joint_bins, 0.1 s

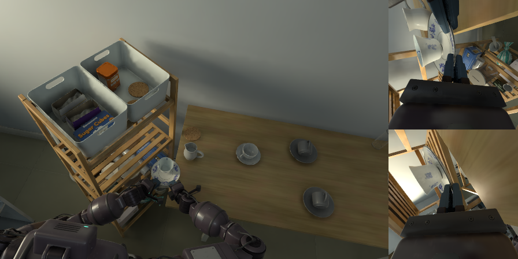R joints 37 69 -68 118 1 -22 -23, 532 -215 100, 67 52 -52, -40 -33 -85, 4. L joints 25 3 -48 101 -9 -60 122, 523 -134 102, 72 -44 -53, -46 28 -85, 4. Torso joints 288. Camera 0 -292 1402, 56 1 -83, 16 -98 9

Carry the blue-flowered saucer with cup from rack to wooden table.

115 131 139 132 121 119 137 0 134 127 125 121 137 134 124 1 128
